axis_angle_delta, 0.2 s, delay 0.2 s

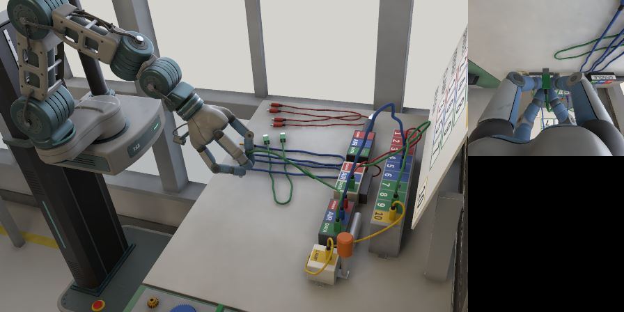R 570 -140 994, 65 0 -76, 54 71 46, 7, tips 0 -18 156, 19 0 157, 0 8 154, -8 0 155. Base. Camera 938 -900 1634, -37 72 -59, 92 38 -12

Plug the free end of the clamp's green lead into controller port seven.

position: 9.7 1.6 2.0; rotation: 0.07 -1.00 -0.03 6.1; gripper: 0.0; thumb: 0.0 2.5 -1.5; index: -3.9 0.0 -2.9; middle: 0.0 -3.1 -2.6; ring: 3.2 0.0 -2.7
base: 0.0 0.0 0.0
